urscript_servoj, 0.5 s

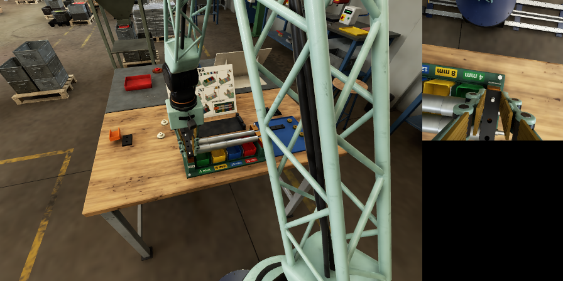R joints -14 27 127 0 26 14, 593 141 149, 0 0 -100, -1 100 0, 27. Torso joints 166. Base. Head -15 45. Camera 59 189 738, 68 -18 -71, -26 -97 0
servoj([-0.2463, 0.4733, 2.2215, -0.0004, 0.4466, 0.2385])
rq_move(216)
set_torso([0.166])
set_base([0.000, 0.000, 0.0000])
set_head([-0.2605, 0.7854])

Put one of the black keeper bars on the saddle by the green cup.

servoj([-0.2469, 0.4902, 2.2321, -0.0030, 0.4129, 0.2416])
rq_move(229)
set_head([-0.2621, 0.7852])
